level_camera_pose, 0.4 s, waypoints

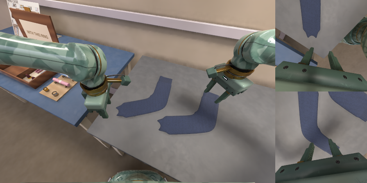R 312 354 258, 0 100 -1, -35 1 94, 48. L -118 354 196, 0 100 0, 1 0 -100, 50. Base. Head 0 52. Camera 486, 0 79 62, 100 0 0
R578589315500600499465501594048 L471589299500600500501500400050 B500500500 E500500

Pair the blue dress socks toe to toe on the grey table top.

R595597329500600500431500572047 L508598296500600500502500400047 E501501
